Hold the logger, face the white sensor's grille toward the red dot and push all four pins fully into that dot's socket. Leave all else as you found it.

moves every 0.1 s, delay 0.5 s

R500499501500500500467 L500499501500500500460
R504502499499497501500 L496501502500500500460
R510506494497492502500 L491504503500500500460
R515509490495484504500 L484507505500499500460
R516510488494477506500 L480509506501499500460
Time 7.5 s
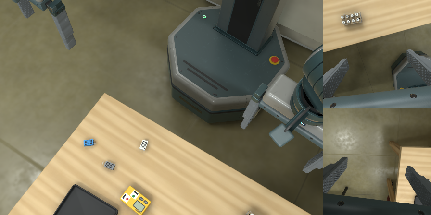C565 R437655375500600500577500436128e441603459 L556656305500600500423500564128e632602341

R517510489492471509500 L476511506502498499482
R517510489491465511500e494502508 L473513507503497499500
R517510488491460514500e493502510 L469515508503496499500
R519510487491456516500e494502509 L466516508504496498500
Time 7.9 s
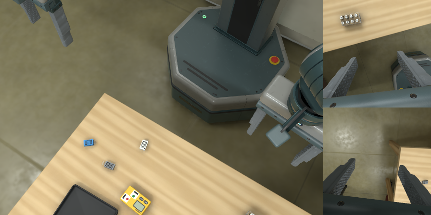C565 R438656374499600499580500440095e441603459 L554656305500600500423500564073e631602340

R520511486492454519500e494503507 L464517508504495498500
R521513485493453521500e495504505 L463519509505495498500
R521513485494454524500 L462520510505494498500
R521514484496454525500 L462521509505495498500
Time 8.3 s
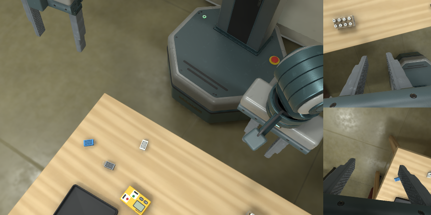C565 R443660370491599490594505466095e440604460 L547660307501600503421499562040e625602339

R521513484497455527500 L461521509505495498500e453511498
R521514484499456529500 L461521509505495498500e452512499
R521514484500458531500 L461521509505494498500
R521514485501459532500 L461521510505494498500
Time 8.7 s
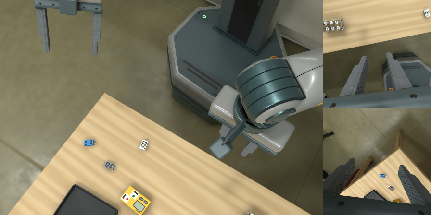C565 R449664365480595475597523512095e438604463 L536666309503600507418498558040e614603338

R520514485502460534500e510497486 L462522509505494498500
R519513485503462535500 L462523510505495498500
R518513485504463537500 L463523509505495497500
R518513486506465539500 L463523510505494497500
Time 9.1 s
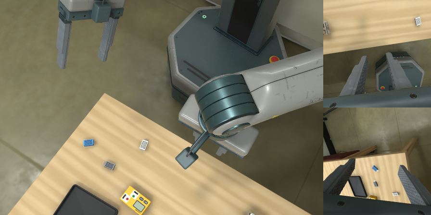C565 R455668360469587461571549551095e438605463 L525672311505599513415497553040e601606337

R517514486507467540500 L464524510505494497500
R516514486508469541500 L465525510505494497500
R515513487508471542500e529494470 L467524509505494497500
R513512488509473543500e532493469 L470523509505494496500
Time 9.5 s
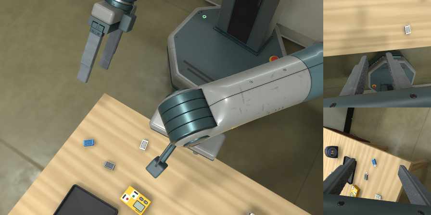C565 R461673355459575447523564573095e441603459 L513679314507598519412497548040e588611338

R511511489509476542500e534494469 L473522508505494496500
R509510490509479539500e534496469 L477521508504495496500
R508510491509483535500e531500471 L480521508504496497500
R506509492508487531500e520511474 L484520508503497498500
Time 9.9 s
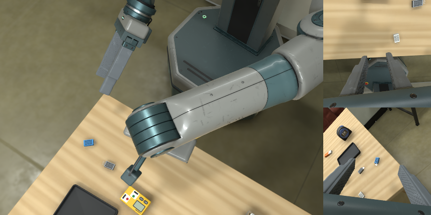C565 R466677350451560437470557577095e446602452 L502687316509596525409497542040e573619339

R505510492506490526500e511519477 L488519507502497499500
R502513491504493519500e502526480 L492517506
R501511492503496513500e498524485 L496513505
R501507494e497518490
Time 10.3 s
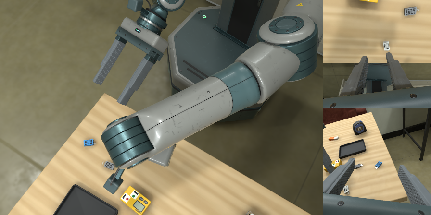C565 R469681346446544428433528568095e456599443 L494694318511594531407499536040e559628344

R501503498501499503500e497511495
Re498505498
hold
hold
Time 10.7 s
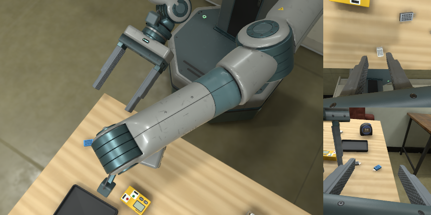C565 R470685343443534425421504561095e461603436 L490700320512593534406500534040e551635347

hold
hold
hold
R500498502 L502498503
hold
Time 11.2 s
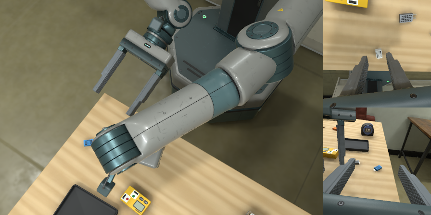C565 R470686342443533425420500560095e461606434 L489701320512593534406500533040e551636347

L502498503
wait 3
R502492504501500499500 L501490503
R502485507503500497500 L501483503499500500500
R501481507506500495500 L499481503
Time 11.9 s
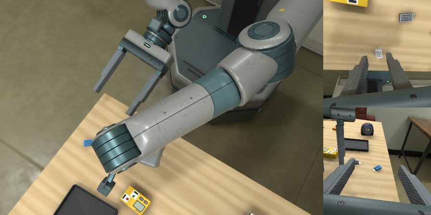C565 R470686343443533425420500560095e461606434 L489701321512593534406500533040e552636347

R499484506508500494500 L497485503498500500500
R496494501507500495500 L497498503
R494504497505500496500 L497507502
R496508496 L499510502
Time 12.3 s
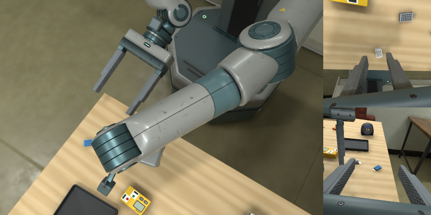C565 R470685343443533425420500560095e461606434 L489700321512593534406500533040e552635347

hold
hold
hold
hold
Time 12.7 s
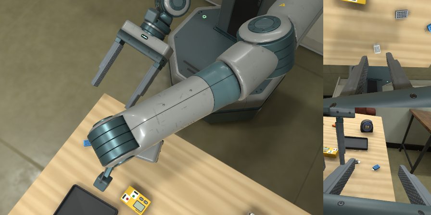C565 R469681344445541428420500561095e460600439 L488696321512594532406500533040e551633348

hold
L501507502500500500488
L502514502
L502520503501500500500e496512501
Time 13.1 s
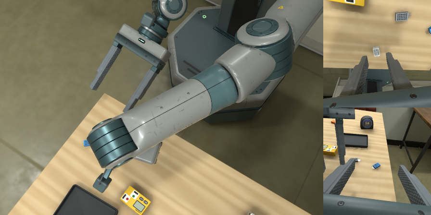C565 R469683343446544428420500561095e459601439 L488699321512594532406500533040e551635348

L503521503
L502519504
L502516504
hold
hold
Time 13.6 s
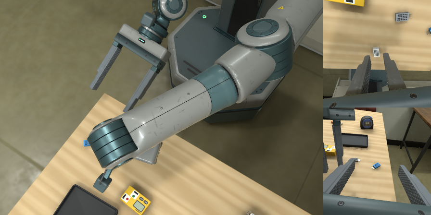C565 R469683343446544428420500561095e459601439 L488700321512594532406500533028e551635347

hold
R500499501 L501500502
hold
L501499502500500500472
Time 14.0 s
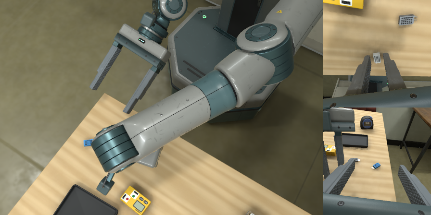C565 R469683343446543428420500561095e459601439 L488706322512594533406500534028e552637347

hold
hold
hold
hold
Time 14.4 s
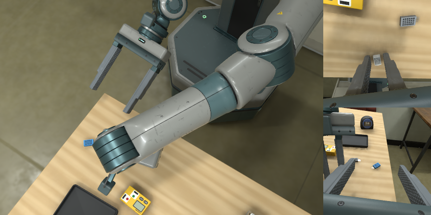C565 R469683343446543428420500561095e459601439 L488708322512594533406500533028e552638346

hold
L501492501
L501483500
L502473498501502502500
L502467496501504505500
L502466493502508511500
L502468491503512517500
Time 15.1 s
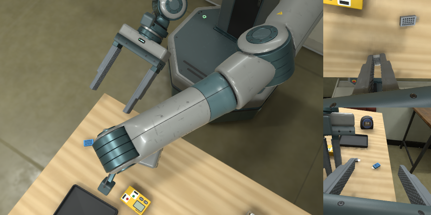C565 R469683343446543428420500561095e459601439 L488708322512594533406500533014e552638346

L502470489504517524500
L503472487503520529500
L502473484502523533500e550493476
L502473482500525536500e552498477
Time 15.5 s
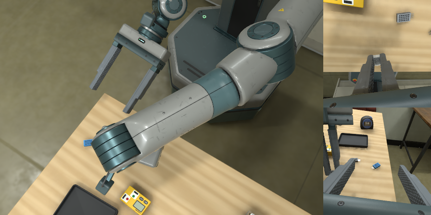C565 R468683343446543428420500561095e459601439 L488701321510594534407497536014e552636347

L502475480497525538500e551503477
L502477479495525539500
L502480477492524539500
R501498499 L502482476490523540500
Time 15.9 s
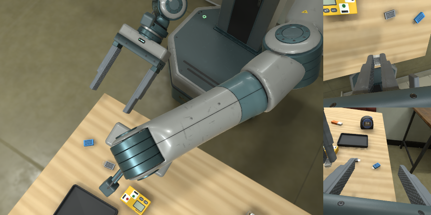C565 R469683343446543428420500560095e459601439 L489692317494593537417475550014e562631341

R504499490 L501485476487521540500
R508501479 L501487476485520540500e543528486
R513503467 L501490476483519539500
R517505458 L500493476481517539500
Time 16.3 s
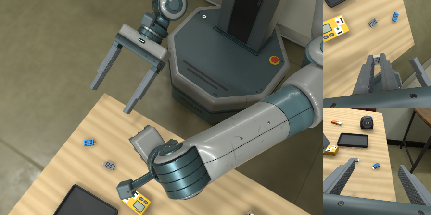C565 R469684343446544428420500561095e459601439 L489685311469586540449450569014e578630334

R520508450e528520467 L500496478479515538500
R522510444e533525463 L500499479478513537500
R523513439e534532461 L500501482478511535500
R524516437e527547462 L499503484478509532500
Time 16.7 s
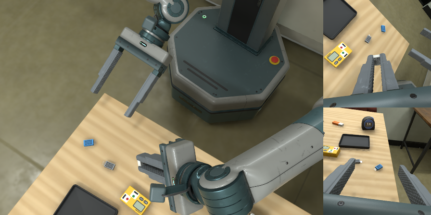C565 R470684339445543428420500561095e460602438 L489681303445573540489446584014e593637329

R522517438e524554464 L498506486480506527500
R520518442e520561467 L497510487483504522500e507542502
R517517448e522556471 L496515490488502515500
R515516455e521555475 L495520492493501509500
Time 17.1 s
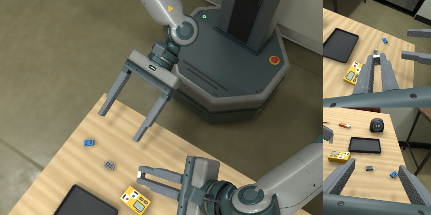C565 R476686324445544429421500561095e468607429 L489680296425555537521467592014e604648326

R513514462e520549480 L495521495497501505500
R511511469e518541485 L495519497
R507507480 L496512500
hold
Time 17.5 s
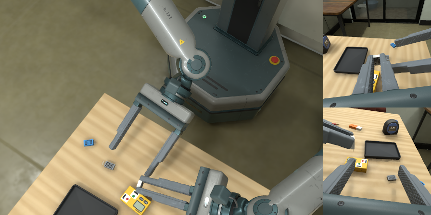C565 R482692305445544429421500561095e476621417 L489682291414539533534494594014e611659325

hold
L500499502
hold
hold
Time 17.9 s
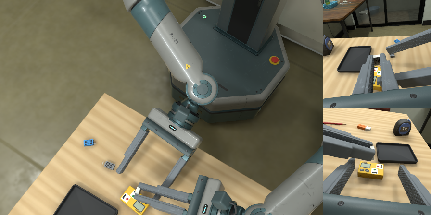C565 R486696294445544429421500561095e482635411 L487688289412536533535500594014e609667326

hold
hold
L499498501
hold
hold
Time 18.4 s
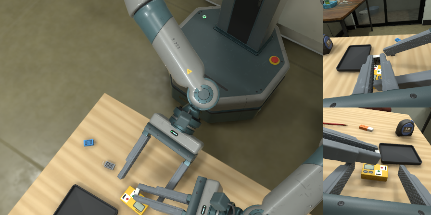C565 R487697291445544428420500561095e484638409 L487690289412535533535500594014e608668326

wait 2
R498503499500500500484
R497508496
R496513493
R495516492500499500500
R495515493
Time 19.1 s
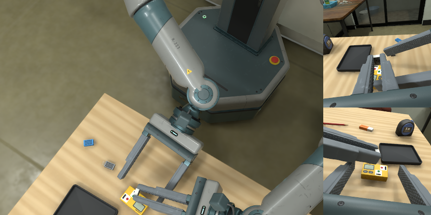C565 R487697291446543428420500561095e484638409 L487690289412535533535500594014e608668326

R495514495e502521497
R496511496e500523498
R497509497e499523499
R497506498
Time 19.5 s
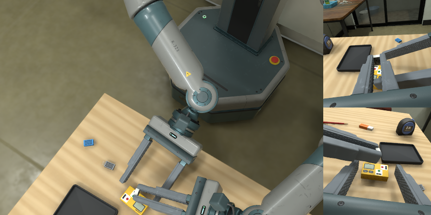C565 R486699290445544428420500561079e485640409 L487690289412535533535500594014e608668326

hold
L500498502
hold
hold
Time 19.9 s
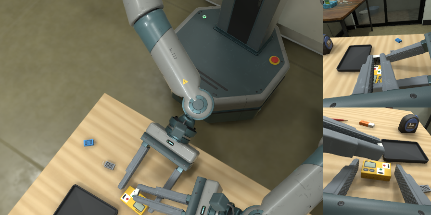C565 R485704287446544428420500560079e485645408 L487690289412535533535500594014e608668326

R500499502500500500460
R500499502500500500460
R500499502500500500460
R500499501500500500490
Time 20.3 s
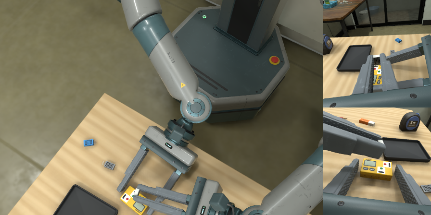C565 R484706287446544428420500560079e485649408 L487690289412535533535500594014e608668326

R500499501500500500490
R500499501500500500490
hold
hold
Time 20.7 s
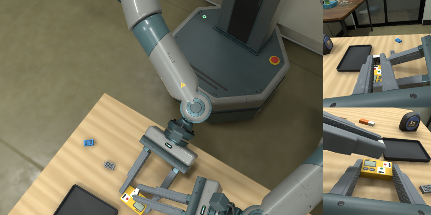C565 R484706287446544428420500560064e485649408 L487690289412535533535500594014e608668326

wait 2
R502496503500495500500 L496503503
R504494505500489499500 L491507504
R506494508500482500500 L487511506
R508496510500478499500 L485513506
R508500510500479500500 L488513505
R507502509500483500500 L492512504
L496508503
R502501504
hold
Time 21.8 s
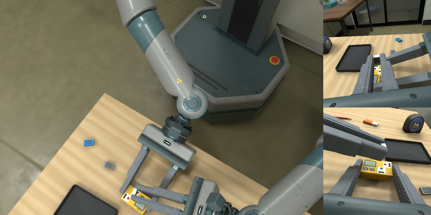C565 R485705287452544424415500553064e479647410 L485692290412535533535500594014e606669327

hold
hold
hold
L499500502
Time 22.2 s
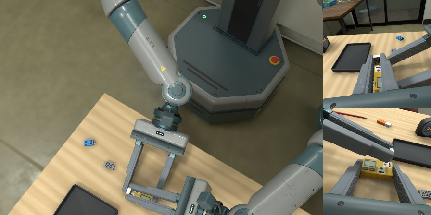C565 R487705290468544416407500536064e469645415 L482696291412535533535500594014e603671327

L498502502
L498503502
L499503502
L500503502
L500503502
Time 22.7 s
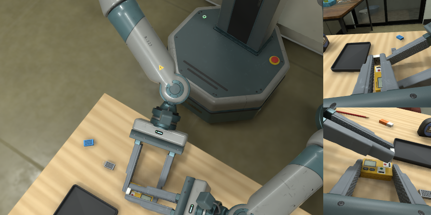C565 R487706290469544416406500535064e468645416 L481696291412535533535500594014e603672327

L500503502
L500503502
hold
hold
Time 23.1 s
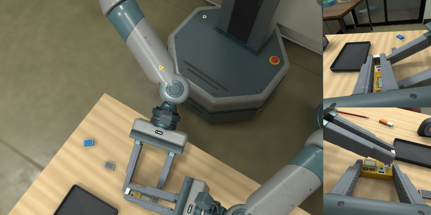C565 R487706290469544416406500535064e468645416 L481697291412535533535500594014e603672327

hold
L500502501
L500503501
L500505501
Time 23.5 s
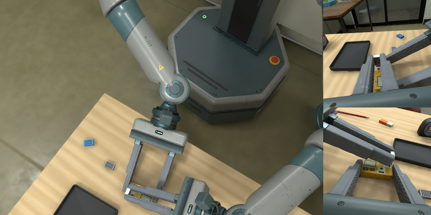C565 R487706290469544416406500535064e468645416 L481698291412535533535500594014e603673327

L500506502
L500507502499500498500
L500508502
L500508502
L501509502499500497500
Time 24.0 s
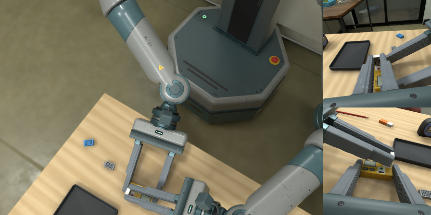C565 R487706290469544416406500535064e468645416 L481698291412535533535500594014e602673328

hold
hold
hold
L500503501499501499500
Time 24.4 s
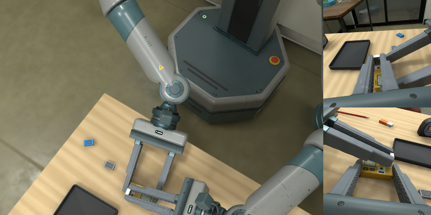C565 R487706290469544416406500535064e468645416 L481700291412535533535500594014e602674328

L500500501500501499510
L500500501500501500508
hold
L500496502499500500500
R500499502500499500517
hold
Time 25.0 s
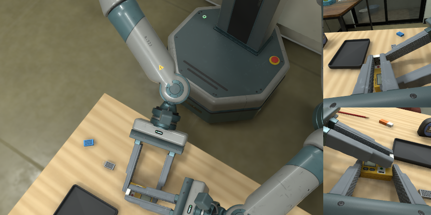C565 R487706290469544416406500535064e468645416 L481700291412535532535500594014e602674328

hold
L500499502
R501498502 L501498502
R502494505 L504495500
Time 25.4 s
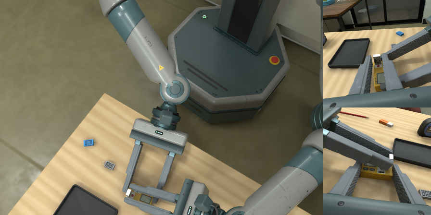C565 R487706290469544416406500535064e468645416 L481700291413535533536500593022e602674328

R503488509 L508490499
R504481514 L513483496e506490498
R506475518 L517476495e511486498
R507469522 L521470494
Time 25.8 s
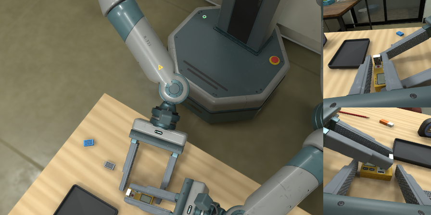C565 R487706290470544416406500534081e468645416 L481700291413536533535500594022e602674328

R508463524 L524465493
R508460525 L526461493
R508458525e494466512 L525460493
R508461524 L523461493
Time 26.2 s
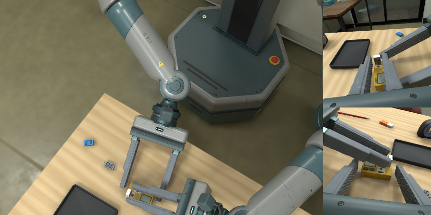C565 R488703292470544415406500534081e467643417 L483698290413536533535500594022e604673327

R507465521 L520466495
R505476515 L514476497
hold
R501494504 L503494500
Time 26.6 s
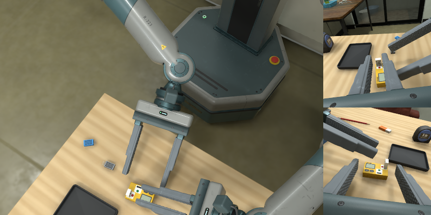C565 R490694298470544415406500534081e464635420 L489689288413536533535500594022e609668326

hold
hold
hold
hold
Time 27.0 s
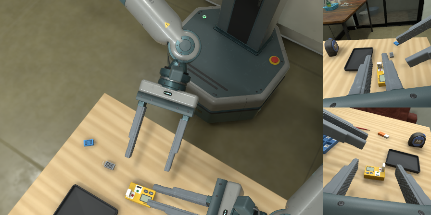C565 R493683304470544415406500534081e462625424 L496679286413536533535500594022e613663326

hold
hold
hold
hold
